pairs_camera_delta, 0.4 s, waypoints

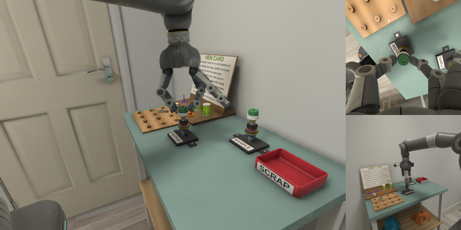R 29 -30 558, 7 92 38, 99 -3 -12, 30, tips 0 -28 176, 30 122 159, 0 26 178, -30 124 157. Base. Camera 300, -8 -92 -38

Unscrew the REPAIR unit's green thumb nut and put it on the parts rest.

position x=+0 y=+0 z=+0 rotation rx=+3.4 ry=+41.5 rz=+17.2 grip=-1 thumb thumb_x=+0 thumb_y=+0 thumb_z=+0 index index_x=+0 index_y=+4 index_z=-4 middle middle_x=+0 middle_y=+0 middle_z=+0 ring ring_x=+0 ring_y=+0 ring_z=+0 | base forward=+0 left=+0 turn_left=+0.0
